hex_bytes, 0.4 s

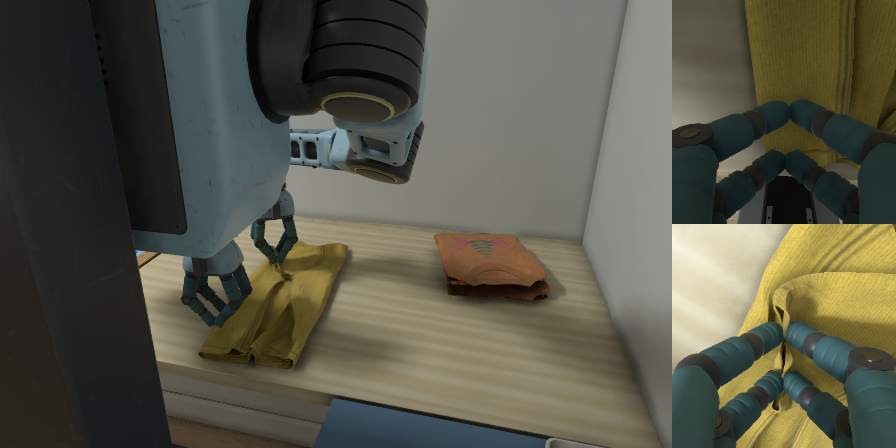R -130 423 891, 0 100 0, 96 0 28, 0, tips 18 -7 132, 19 8 132, -19 6 132, -19 -6 132. L -191 417 658, 0 100 0, 98 0 -21, 0, tips 19 10 129, 19 -4 127, -19 -6 128, -19 8 128. Base. Camera 465, -1 38 93, 100 2 0

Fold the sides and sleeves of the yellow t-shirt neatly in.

8048067D5800800800FFF800800800800800800800800800800800800800800800800800800FFF8006C373C8009A96B88009B26BA80065C6BA800800800
